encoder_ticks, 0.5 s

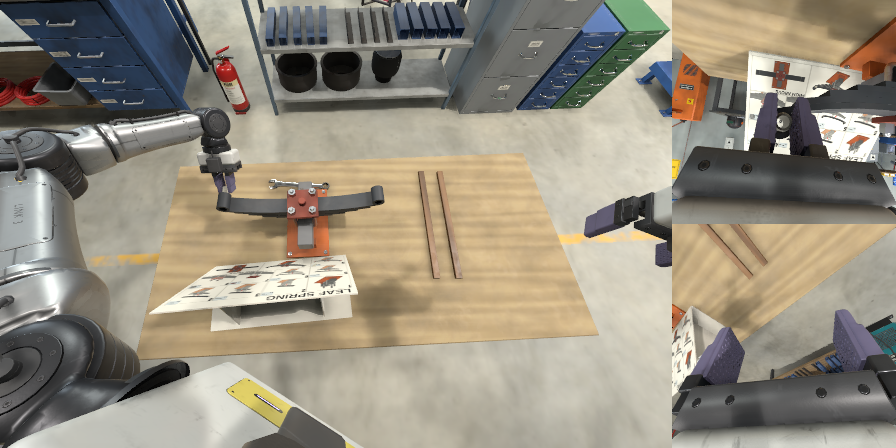R joints 115 54 -113 99 -76 86 -139, 530 -330 1237, 0 0 -100, 0 -100 0, 94. L joints 66 69 -92 82 111 -95 -140, 385 473 991, -56 -32 -76, 50 -87 0, 17. Torso joints 472. Base. Camera 211 26 1596, 33 17 -93, 46 -89 0
3362,2664,765,3169,1186,3030,466,94,2802,2832,1003,2984,3316,962,457,17,472,0,0,2048

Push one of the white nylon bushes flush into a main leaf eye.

3362,2664,765,3169,1186,3030,466,94,2798,2839,1003,3000,3315,970,463,57,472,0,0,2048
